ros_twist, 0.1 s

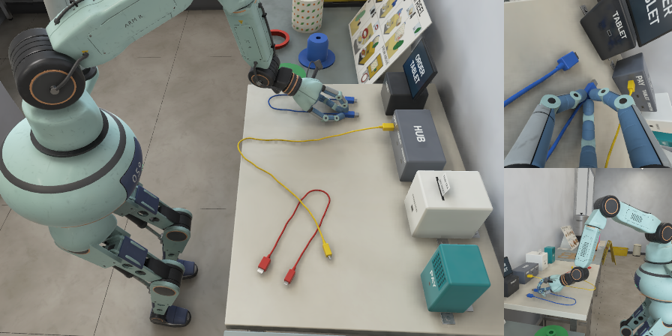R 600 235 16, 86 -11 -50, 13 -89 43, 6, tips 0 -11 147, 10 5 147, -9 7 147. Base. Camera 434 -619 812, -8 63 -78, 100 5 -5

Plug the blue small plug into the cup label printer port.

twist: {linear: {x: 0.001, y: 0.002, z: -0.015}, angular: {x: 0.00, y: 0.00, z: 0.00}}
gripper: {position: 0.000}
thumb: {thumb_x: 0.000, thumb_y: 0.000, thumb_z: 0.000}
index: {index_x: 0.000, index_y: 0.000, index_z: 0.000}
middle: {middle_x: 0.006, middle_y: -0.010, middle_z: -0.002}
cmd_vel: {linear: {x: 0.000, y: 0.000}, angular: {z: 0.00}}
